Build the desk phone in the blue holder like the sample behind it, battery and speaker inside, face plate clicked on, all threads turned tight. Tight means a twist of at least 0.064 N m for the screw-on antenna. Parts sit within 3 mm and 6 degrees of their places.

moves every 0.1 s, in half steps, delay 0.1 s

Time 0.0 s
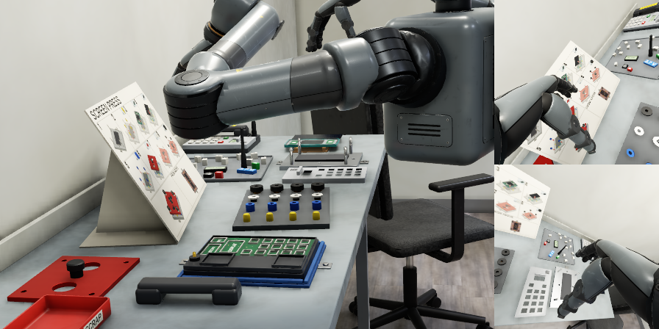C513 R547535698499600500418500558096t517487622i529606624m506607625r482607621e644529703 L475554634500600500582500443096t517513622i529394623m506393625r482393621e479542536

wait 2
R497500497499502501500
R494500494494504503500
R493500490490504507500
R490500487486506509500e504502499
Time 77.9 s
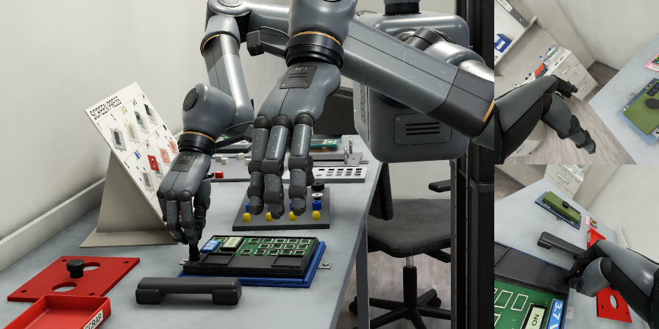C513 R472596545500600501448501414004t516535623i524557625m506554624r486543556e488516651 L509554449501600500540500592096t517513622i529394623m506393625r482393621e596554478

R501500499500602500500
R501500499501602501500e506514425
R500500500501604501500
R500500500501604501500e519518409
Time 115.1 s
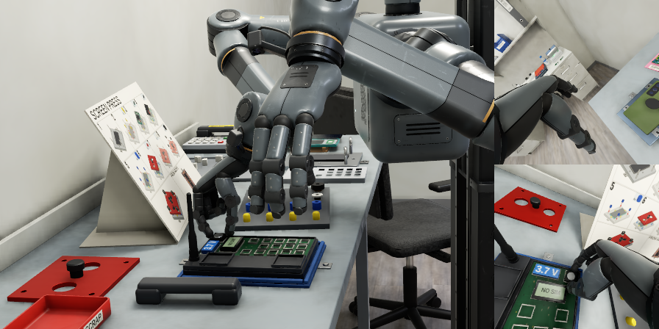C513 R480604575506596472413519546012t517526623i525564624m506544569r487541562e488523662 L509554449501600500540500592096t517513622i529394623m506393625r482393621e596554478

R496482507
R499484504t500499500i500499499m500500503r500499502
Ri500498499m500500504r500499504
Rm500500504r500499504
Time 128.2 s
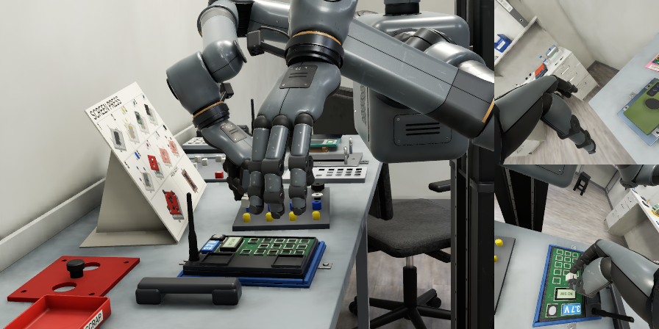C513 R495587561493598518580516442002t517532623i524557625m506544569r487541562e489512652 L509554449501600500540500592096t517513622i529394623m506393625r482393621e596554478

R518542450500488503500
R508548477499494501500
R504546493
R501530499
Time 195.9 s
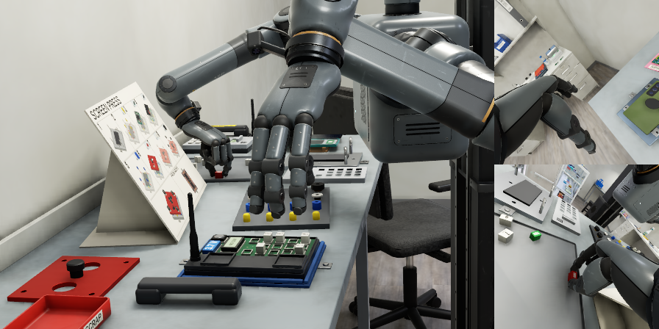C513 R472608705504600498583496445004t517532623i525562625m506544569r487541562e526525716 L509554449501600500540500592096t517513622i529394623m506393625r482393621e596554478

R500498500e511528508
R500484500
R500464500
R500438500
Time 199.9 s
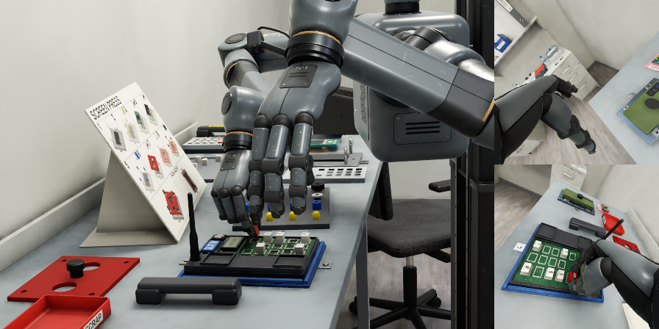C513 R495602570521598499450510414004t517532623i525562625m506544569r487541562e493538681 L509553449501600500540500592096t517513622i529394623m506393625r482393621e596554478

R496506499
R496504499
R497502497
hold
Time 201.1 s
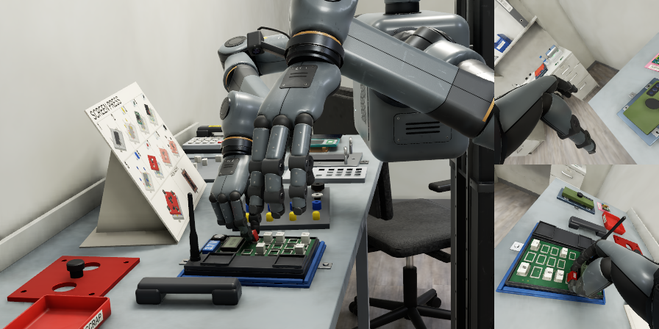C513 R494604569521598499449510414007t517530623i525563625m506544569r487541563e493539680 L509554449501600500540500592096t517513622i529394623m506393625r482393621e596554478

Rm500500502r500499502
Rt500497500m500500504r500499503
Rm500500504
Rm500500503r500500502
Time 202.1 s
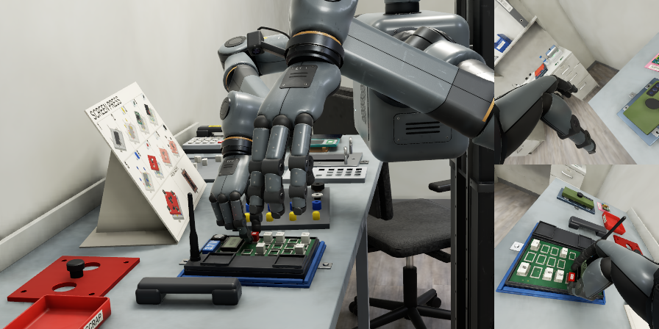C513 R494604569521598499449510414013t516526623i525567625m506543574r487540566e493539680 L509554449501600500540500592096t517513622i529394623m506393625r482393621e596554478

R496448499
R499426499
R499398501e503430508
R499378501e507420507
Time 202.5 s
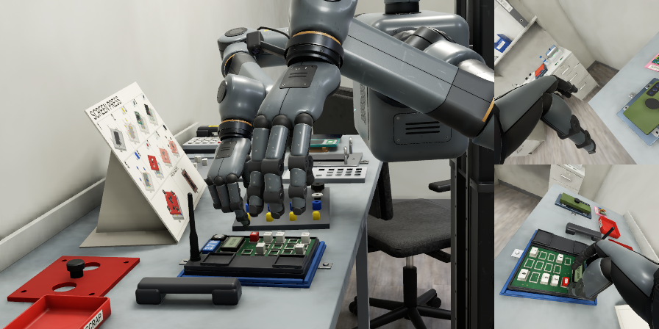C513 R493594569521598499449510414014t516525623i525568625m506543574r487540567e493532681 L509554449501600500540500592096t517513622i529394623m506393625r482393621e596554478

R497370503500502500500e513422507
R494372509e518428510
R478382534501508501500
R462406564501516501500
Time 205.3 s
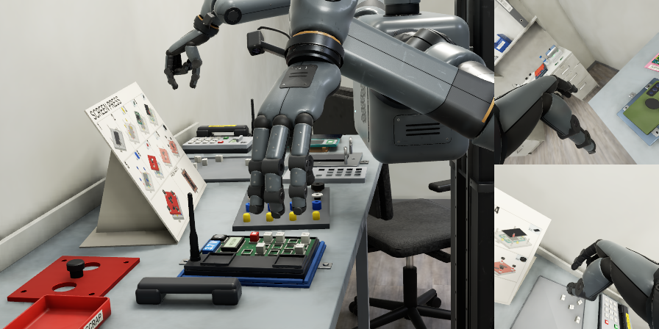C513 R456553720497600496405499531015t516525623i525568625m506543574r487540567e572506719 L509554449501600500540500592096t517513622i529394623m506393625r482393621e596554478

R553504617506532500500
R550510614506532500500
R540528590506526500500
R530544566504518499500
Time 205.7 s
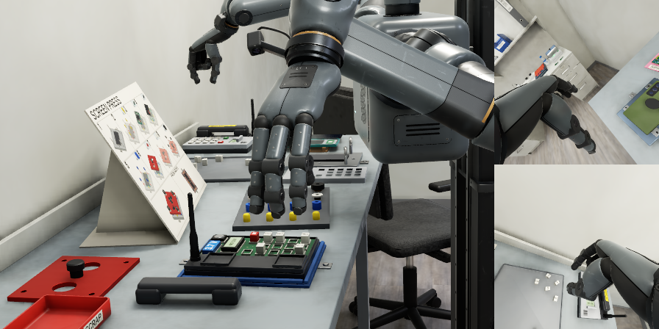C513 R468554745496600500415497553015t516525623i525568625m506543574r487540567e580504716 L509554449501600500540500592096t517513622i529394623m506393625r482393621e596554478

R519554541503512500500
R510558524501508501500
R506562511
R503562506e490508507
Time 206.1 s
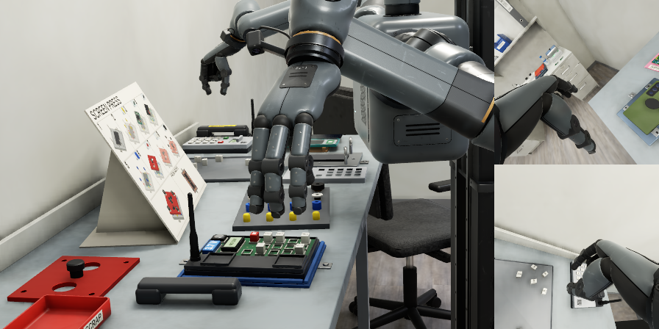C513 R473565756496600502421496561015t516525623i525568625m506543574r487540567e580503715 L509554449501600500540500592096t517513622i529394623m506393625r482393621e596554478

R501562501e489510509
R499562499
R500566500
R500564500
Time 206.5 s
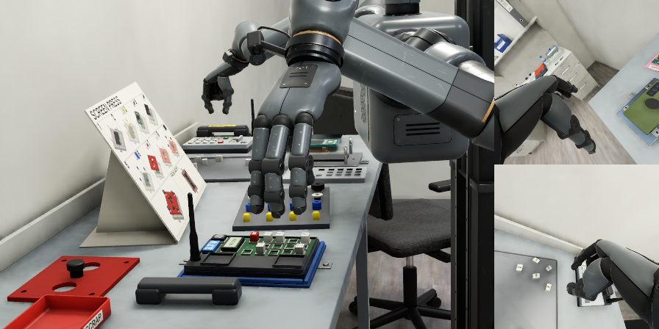C513 R473578757497600502421496562015t516525623i525568625m506543574r487540567e577504717 L509554449501600500540500592096t517513622i529394623m506393625r482393621e596554478

R501564499
R500562500
R501560501
R500554500
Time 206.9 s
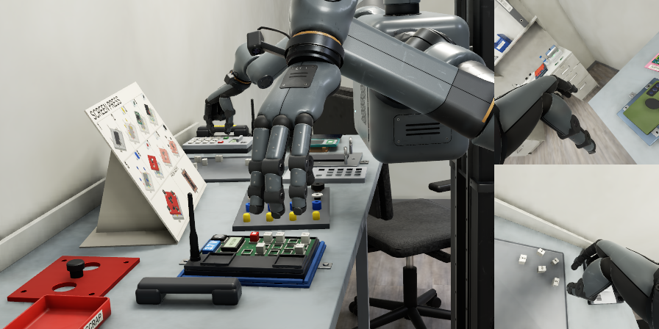C513 R473592757497600502421496562015t516525623i525568625m506543574r487540567e573506719 L509554449501600500540500592096t517513622i529394623m506393625r482393621e596554478

R500532500
hold
hold
hold
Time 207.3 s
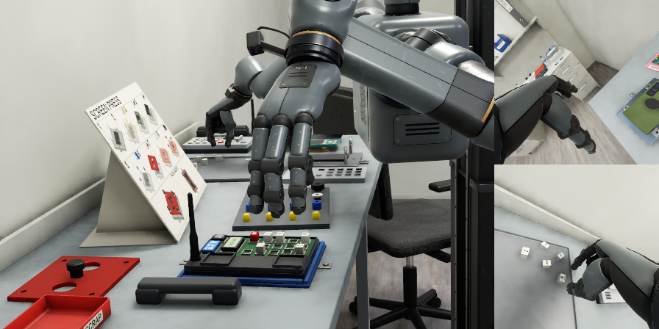C513 R473600757497600502421496562015t516525623i525568625m506543574r487540567e570508720 L509554449501600500540500592096t517513622i529394623m506393625r482393621e596554478

R500500500
hold
hold
hold
R496514496
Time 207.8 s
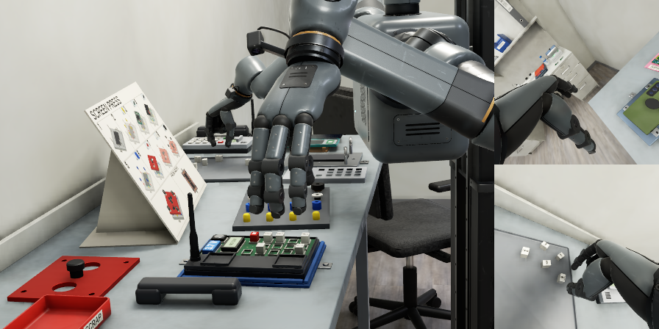C513 R473600757496600502421496562015t516525623i525568625m506543574r487540567e570508720 L509554449501600500540500592096t517513622i529394623m506393625r482393621e596554478

R490528493
R489532492
R493526496
R497524497
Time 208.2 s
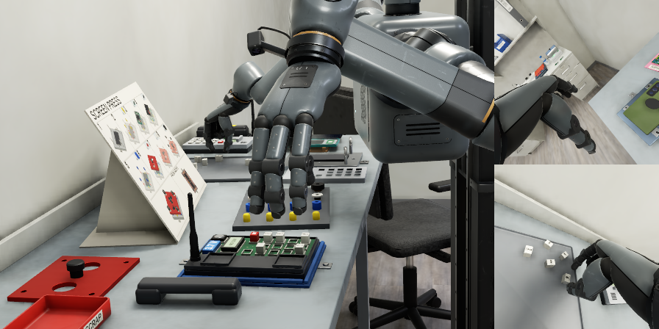C513 R471604756497600502421496562015t516525623i525568625m506543574r487540567e567510721 L509554449501600500540500592096t517513622i529394623m506393625r482393621e596554478

R500520500
hold
hold
R500500500
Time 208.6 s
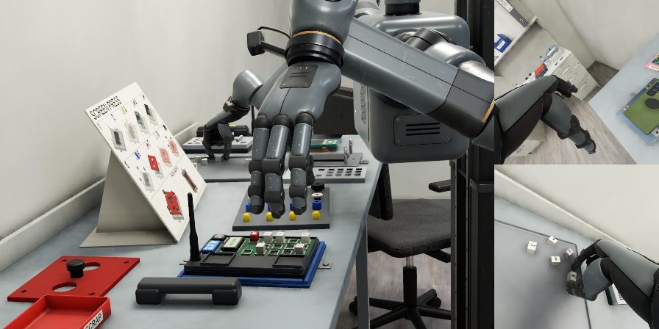C513 R471608755497600502421496561015t516525623i525568625m506543574r487540567e565511722 L509554449501600500540500592096t517513622i529394623m506393625r482393621e596554478

Rt500505500i499495500
hold
Ri499494500
Rt500504500i499494500
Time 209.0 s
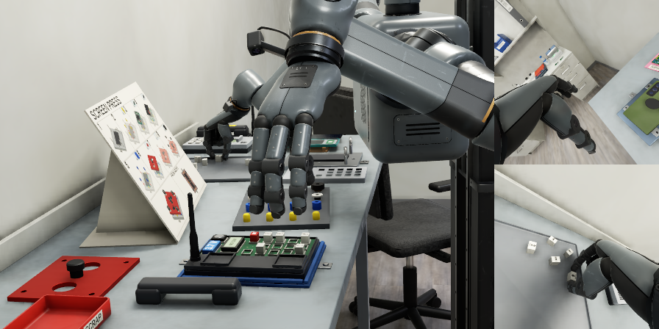C513 R471608755496600502421496562009t516529623i525564625m506543574r487540567e565511722 L509554449501600500540500592096t517513622i529394623m506393625r482393621e596554478

Rt500503500i499494500
Rt500504500
Rt501502499i500496498
Rt501503499i500496498m500500498r500500497
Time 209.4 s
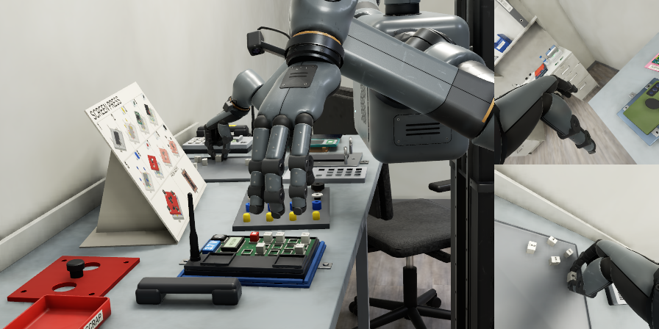C513 R471608755496600502421496562005t516530624i525560626m506543574r487540567e565511722 L509554449501600500540500592096t517513622i529394623m506393625r482393621e596554478

Rm500500497
Rr500500497
Rm500500497r500500498
hold
hold
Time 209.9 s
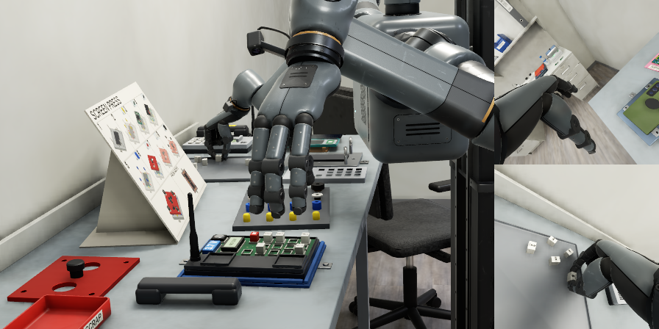C513 R471608755496600502421496562005t516530623i525560625m506544571r487540563e565511722 L509554449501600500540500592096t517513622i529394623m506393625r482393621e596554478

R500480500m500500499r500501499
R500456500
R500432500
R500418494500496500500
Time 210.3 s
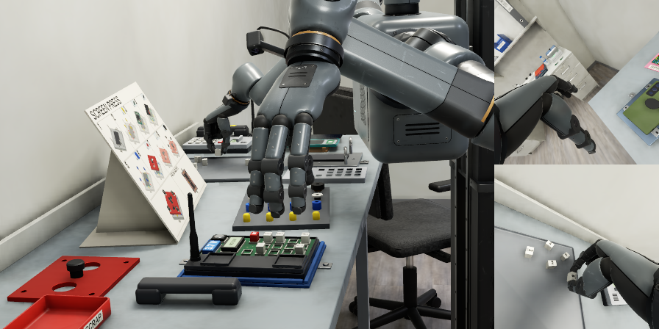C513 R471602755496600502421496562005t516530623i525560625m506544570r487541562e567510721 L509553449501600500540500592096t517513622i529394623m506393625r482393621e596554478

R503420469499478499500
R505436443499458499500e545482483
R506458425496444499500e539488486
R506480417496436499500
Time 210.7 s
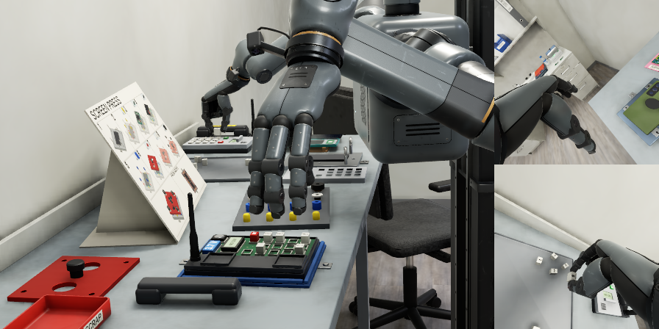C513 R471587747496600501410496544005t516530623i525560625m506544569r487541562e575505717 L509554449501600500540500592096t517513622i529394623m506393625r482393621e596554478

R506494411496434499500
R506500411497434497500
R505500412496434496500
R508502412496432496500
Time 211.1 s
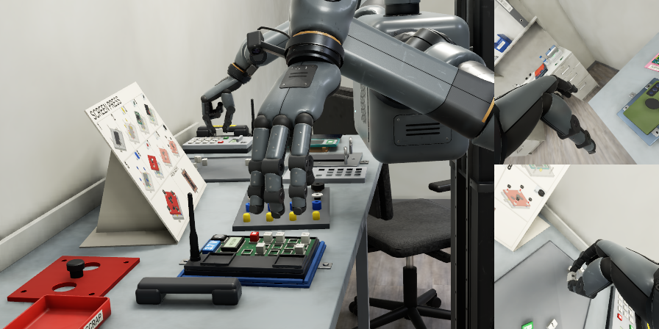C513 R473585728498600498400498498005t516530623i525560625m506544569r487541562e580504716 L509554449501600500540500592096t517513622i529394623m506393625r482393621e596554478

R508502412496432496500
R506500411496434496500
R506500411496434496500
R508502412499434496500
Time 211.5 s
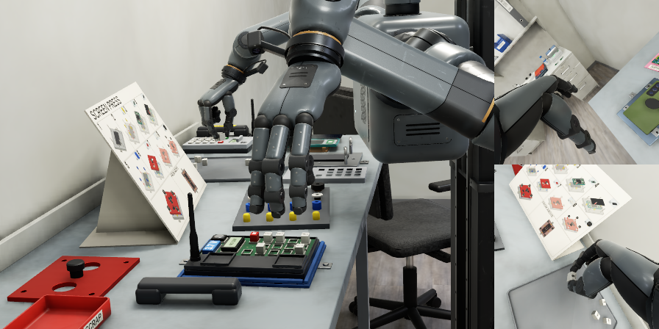C513 R475585710502600496413500451005t516530623i525560625m506544569r487541562e578507718 L509554449501600500540500592096t517513622i529394623m506393625r482393621e596554478

R509502414499434496500
R511500412499434496500
R511500412500434494500
R512500414500434494500
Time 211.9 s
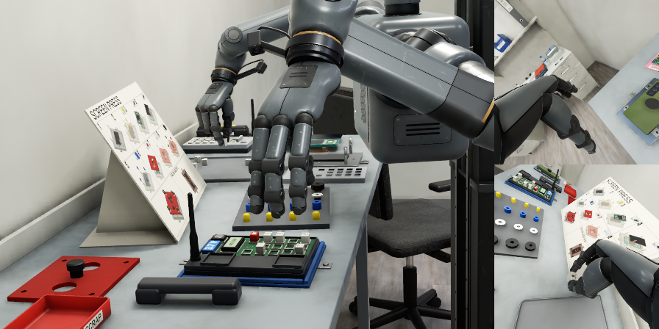C513 R477585691506600498446502416005t516530623i525560625m506544569r487541562e570509720 L509554449501600500540500592096t517513622i529394623m506393625r482393621e596554478

R513500412501434496500
R515500411500436497500
R518500411500436497500
R520500411501434496500
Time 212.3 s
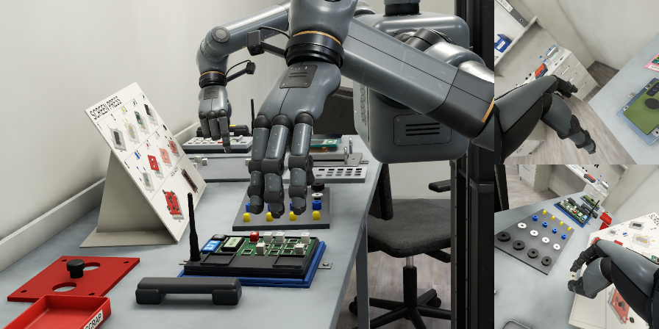C513 R480585672508600503492504400005t516530623i525560625m506544569r487541562e556510721 L509554449501600500540500592096t517513622i529394623m506393625r482393621e596554478

R520500411503434497500e415498484
R520500411503436497500
R522500412501436499500
R526500411501436499500
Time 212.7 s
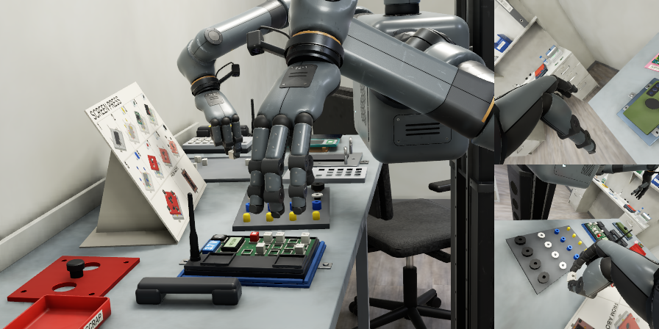C513 R485585653507599509540506408005t516530623i525560625m506544569r487541562e539510718 L509554449501600500540500592096t517513622i529394623m506393625r482393621e596554478

R526500411503436500500
R525500412503436500500
R528500409501434499500e408500434
R529500411503436500500e410498420
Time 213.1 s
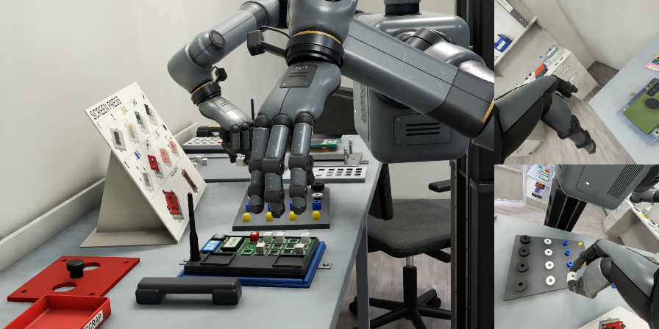C513 R490585633502599514578507438005t516530623i525560625m506544569r487541562e519512709 L509553449501600499540500592096t517513622i529394623m506393625r482393621e596554478

R532498411501436501500e419500414
R535498411501436501500e424504406
R535500411503434503500e430506394
R533500412503436503500e440508387
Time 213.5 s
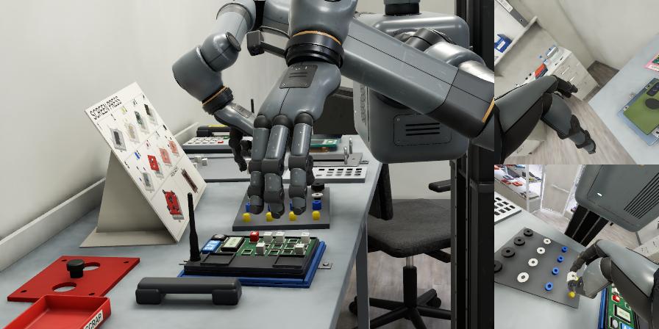C513 R497585614494599515598509482005t516530623i525560625m506544569r487541562e501512691 L509553449501600500540500592096t517513622i529394623m506393625r482393621e596554478

R533500412501436501500e452506383
R533500412500436503500e464504380
R536500412500436503500e475506377
R536500412500436503500e486508377
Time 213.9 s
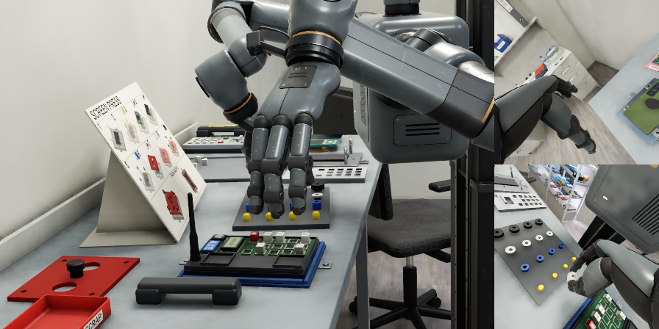C513 R504585595485598512595511530005t516530623i525560625m506544569r487541562e490513666 L509554449501600500540500592096t517513622i529394623m506393625r482393621e596554478

R535502413500436503500e499506378
R535504413500436503500e509506385
R530512421499442504500e516510395
R528522432499448504500e520514408
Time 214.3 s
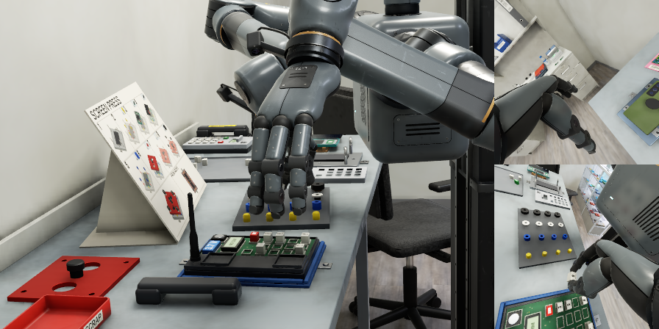C513 R511586576480598504570512570005t516530623i525560625m506544569r487541562e490514639 L509554449501600500540500592096t517513622i529394623m506393625r482393621e596554478

R521534448499460501500
R515544465499472501500
R508550480499484501500
R503546491499492501500
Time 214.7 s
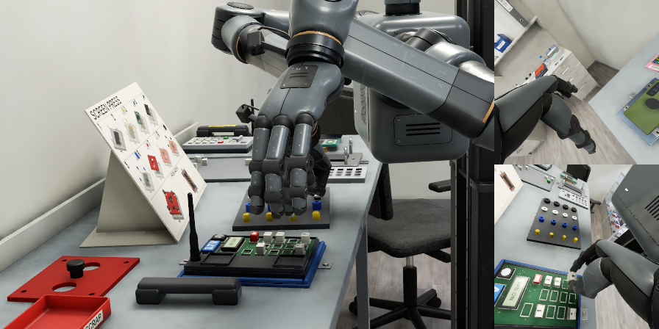C513 R515594565478597498549513586005t516530623i525560625m506544569r487541562e493519623 L509554449501600500540500592096t517513622i529394623m506393625r482393621e596554478

R501528499
hold
hold
hold
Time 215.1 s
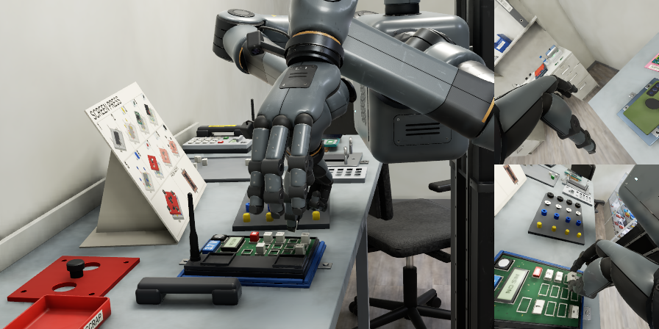C513 R516599564477597497547513587005t516530623i525560625m506544569r487541562e494522621 L509554449501600500540500592096t517513622i529394623m506393625r482393621e596554478

hold
R499510501494502500500
R499520504490504499500
R499522504490502499500
R499516504493502499500e496500510
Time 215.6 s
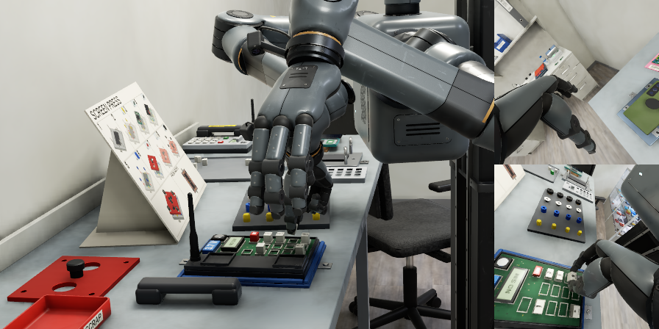C513 R515601564477597494548517586005t516530623i525560625m506544569r487541562e493523623 L509554449501600500540500592096t517513622i529394623m506393625r482393621e596554478

R503512503
R504508501
R504506501
R503504503
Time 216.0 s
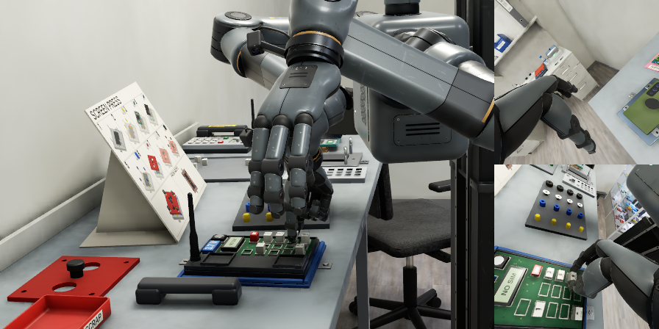C513 R516604565478597491549519585005t516530623i525560625m506544569r487541562e492523624 L509554449501600500540500592096t517513622i529394623m506393625r482393621e596554478

R503502503
R503502503
hold
Ri500498499
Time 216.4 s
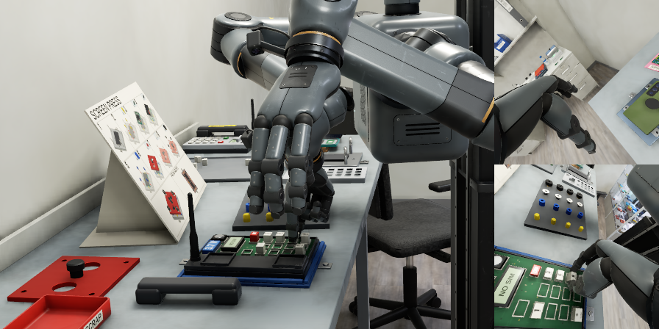C513 R516605565478597491549519585006t516530623i525560625m506544569r487541562e492523624 L509554449501600500540500592096t517513622i529394623m506393625r482393621e596554478

Rt500501500i500499500
Rt500499500i500501500
Rt500499500i500502500
Rt500498500i500503500
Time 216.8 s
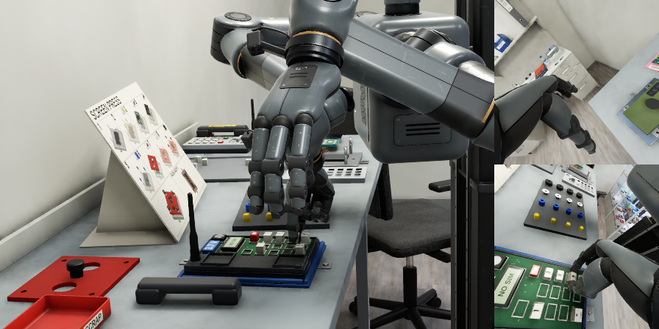C513 R516605565478597491549519585007t516528624i525560625m506544569r487541562e492523624 L509554449501600500540500592096t517513622i529394623m506393625r482393621e596554478

Rt500498500i500503500
Rt500496500i500504500
Rt500498500i500505500m500500502r500500502
Rm500500503r500499503
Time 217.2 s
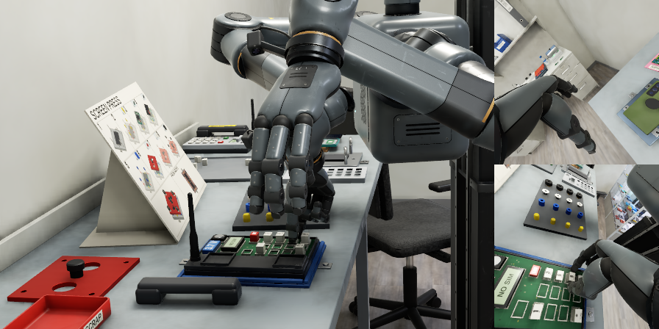C513 R516605565478597491549519585011t516526624i525563625m506544569r487541562e492524624 L509554449501600500540500592096t517513622i529394623m506393625r482393621e596554478

hold
Ri500504501
hold
Ri500504501
Rt501501500
Ri501505501
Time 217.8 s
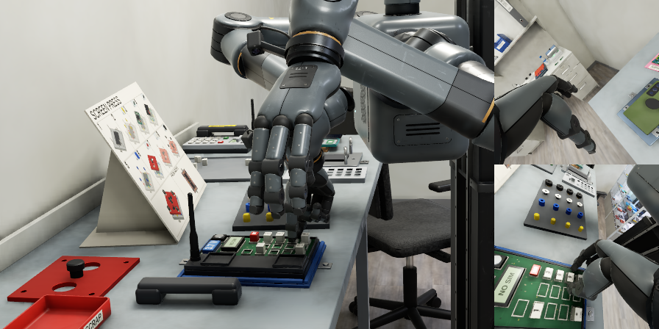C513 R516605565478597491549519585013t516525624i525565624m506544572r487540565e492523624 L509554449501600500540500592096t517513622i529394623m506393625r482393621e596554478

R501498501
R503488503
R504474504t500499500i501506501
R504454501499500501500i500502500m500500501r500500501
R499438504499502501500i500499500m500500502r500500502
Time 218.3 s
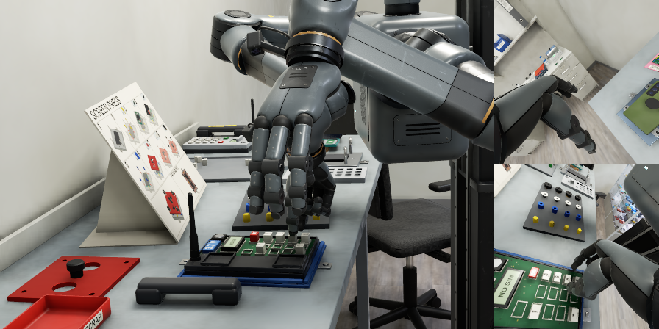C513 R517601566478597491549519585015t517525624i526570625m506544572r487540565e492522625 L509554449501600500540500592096t517513622i529394623m506393625r482393621e596554478

R485432535501510499500
R469440571503520497500i500498500e484462582
R457462598501530496500m500500501e483472612
R450484614503534494500e488486626
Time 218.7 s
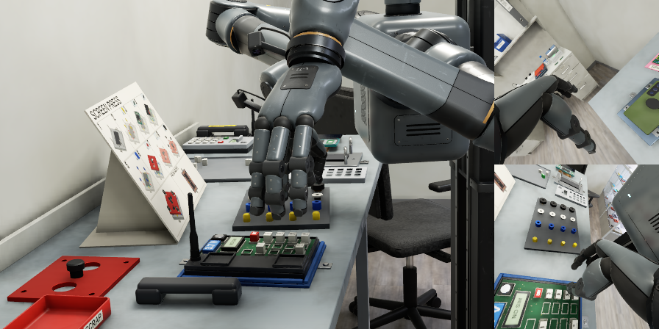C513 R513587575478597493557519580015t517525624i525569625m506543574r487540566e490516635 L509554449501600500540500592096t517513622i529394623m506393625r482393621e596554478

R450498616504536493500e498494627
R450500616503536494500e511496629
R450500616503536494500e522500629
R451502618501534493500e535500624
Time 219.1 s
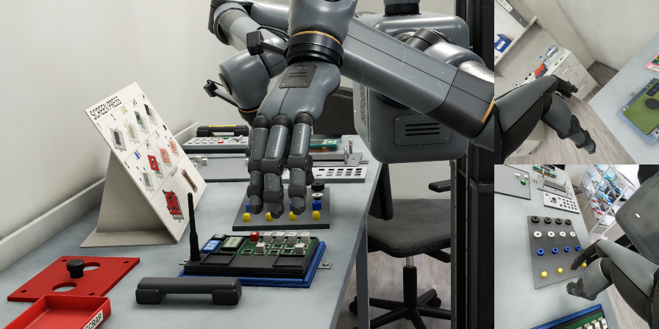C513 R502586600481598500577515562015t517525624i525568625m506543575r487540566e490513663 L509554449501600500540500592096t517513622i529394623m506393625r482393621e596554478

R454502621501536493500e546498616
R457500621501536493500e556496608
R461500619500536494500e564498600
R464500622500536494500e571498593
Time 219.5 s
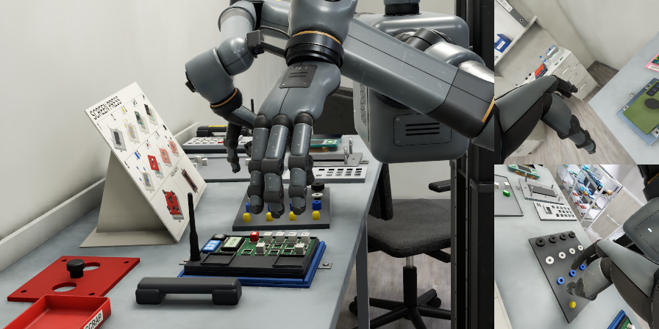C513 R492587626487599504591511540015t517525624i525568625m506543575r487540566e499513688 L509554449501600500540500592096t517513622i529394623m506393625r482393621e596554478

R471500623500536494500e576496580
R474500626500536494500
R480500623500536494500
R484500625500538494500
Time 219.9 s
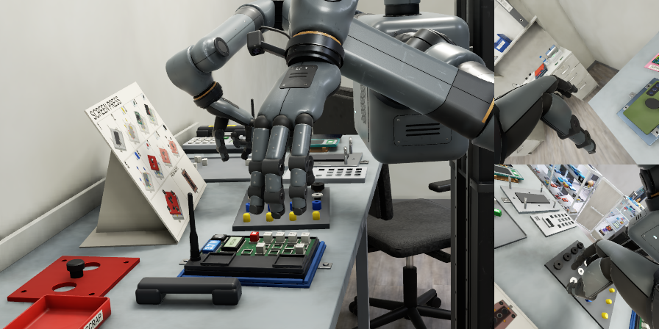C513 R486587653492600505599507514015t517525624i525568625m506543575r487540566e516513707 L509554449501600500540500592096t517513622i529394623m506393625r482393621e596554478

R490500625500538494500
R494500626499536496500
R500500626499536496500e564494526
R504500624499536496500e557492519
